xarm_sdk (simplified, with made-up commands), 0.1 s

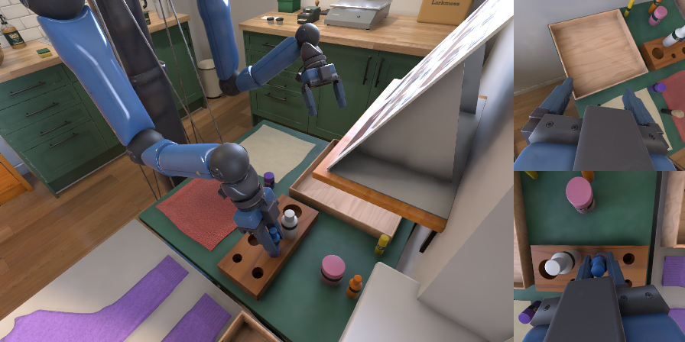R 576 -190 85, 37 7 -93, 17 -98 0, 28. L 480 245 184, 56 -32 -76, -50 -87 0, 94. Base. Camera 781 -453 608, -49 55 -68, 79 61 -7
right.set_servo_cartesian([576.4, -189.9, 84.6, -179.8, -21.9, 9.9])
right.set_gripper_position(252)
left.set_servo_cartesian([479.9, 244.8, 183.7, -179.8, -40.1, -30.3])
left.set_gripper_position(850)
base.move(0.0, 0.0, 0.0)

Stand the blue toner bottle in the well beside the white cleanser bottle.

right.set_servo_cartesian([576.6, -189.9, 79.1, -179.8, -22.0, 9.9])
right.set_gripper_position(190)
left.set_servo_cartesian([479.9, 244.8, 183.5, -179.8, -40.1, -30.3])
